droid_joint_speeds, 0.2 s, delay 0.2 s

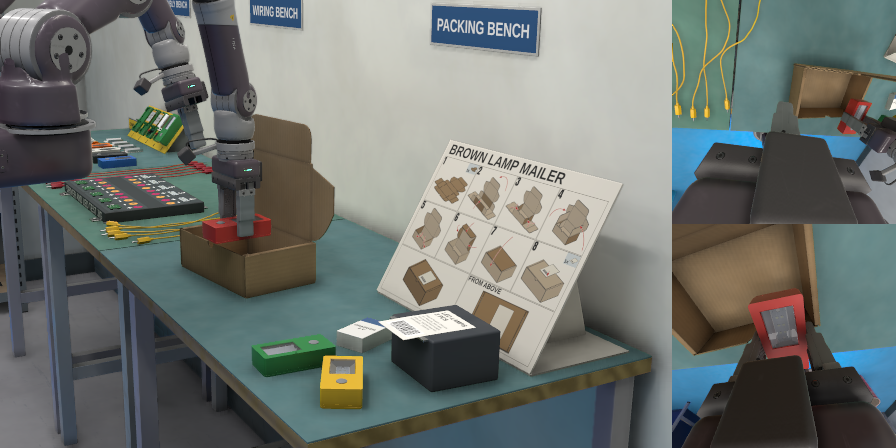R joints -20 58 -1 108 -4 17 25, 428 -62 118, -1 -3 -100, -4 -100 3, 56. L joints 11 38 9 103 37 28 -44, 492 209 224, 16 -25 -95, -3 -97 25, 0. Torso joints 827. Base. Camera -365 -1501 546, 56 79 -25, 82 -57 0

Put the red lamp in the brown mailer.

[-0.32, 0.38, -0.18, -0.76, 0.02, 0.52, 0.23, 0.44, 0.00, 0.00, 0.00, 0.00, 0.00, 0.00, 0.00, 1.00, 0.000, 0.000, 0.000, 0.00]
